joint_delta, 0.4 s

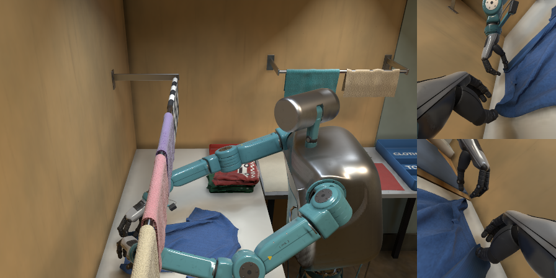R joints 88 -9 -76 21 85 -29 -24, 753 53 39, 26 16 -95, 70 65 30, 24, tips 15 27 124, 21 66 125, 4 66 125. L joints 68 22 -24 54 74 -60 -62, 735 207 66, 35 -19 -92, -50 79 -35, 30, tips 15 -25 124, 21 -69 125, 4 -69 125. Torso joints 198. Base. Camera 452 1142 986, 1 -89 -45, -100 -1 0

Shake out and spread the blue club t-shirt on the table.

R524576442653441479635502t500499500i500500500m500501500 L550471512359562454319501t500500500i500500500m500500500 B500500500
